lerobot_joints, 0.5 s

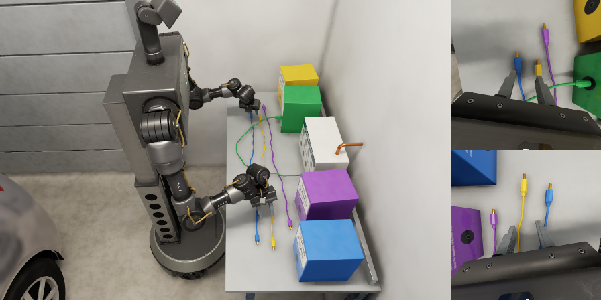R joints 5 19 -20 109 -17 -106 114, 435 -315 73, 16 -38 -91, -97 -22 -8, 40. L joints 4 13 1 106 -51 -100 119, 449 358 71, 23 36 -91, 93 -36 9, 40. Torso joints 938. Base. Camera 277 -959 1234, 0 66 -75, 100 -5 -4
{"right_j1.pos": 4.7, "right_j2.pos": 19.2, "right_j3.pos": -19.5, "right_j4.pos": 108.7, "right_j5.pos": -17.4, "right_j6.pos": -105.6, "right_j7.pos": 114.3, "right_grip.pos": 36, "left_j1.pos": 3.8, "left_j2.pos": 13.1, "left_j3.pos": 1.5, "left_j4.pos": 106.1, "left_j5.pos": -51.1, "left_j6.pos": -99.9, "left_j7.pos": 118.6, "left_grip.pos": 36, "t1.pos": 937.5, "forward.pos": 0.0, "left.pos": 0.0, "turn_left.pos": 0.0}

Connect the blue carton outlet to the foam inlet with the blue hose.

{"right_j1.pos": -1.3, "right_j2.pos": 20.5, "right_j3.pos": -12.9, "right_j4.pos": 111.4, "right_j5.pos": -10.7, "right_j6.pos": -108.3, "right_j7.pos": 119.0, "right_grip.pos": 36, "left_j1.pos": 4.9, "left_j2.pos": 11.7, "left_j3.pos": 1.3, "left_j4.pos": 103.5, "left_j5.pos": -44.0, "left_j6.pos": -105.7, "left_j7.pos": 127.3, "left_grip.pos": 36, "t1.pos": 937.8, "forward.pos": 0.2, "left.pos": 0.0, "turn_left.pos": 0.0}
